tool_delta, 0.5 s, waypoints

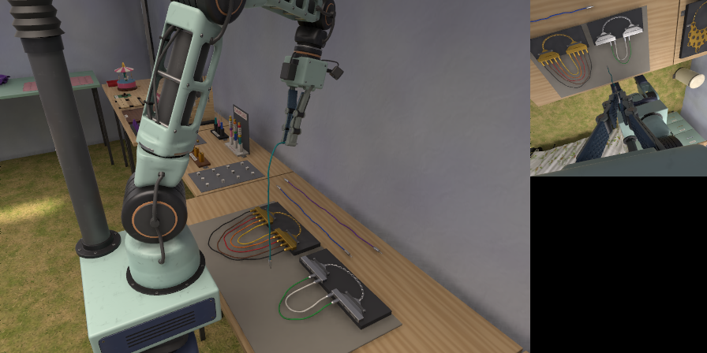R 55 338 831, -20 95 -23, 47 -11 -87, 8. Base. Camera 791, -1 47 88, 100 1 0

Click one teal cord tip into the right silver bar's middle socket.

R513462534502510500492 B500500500
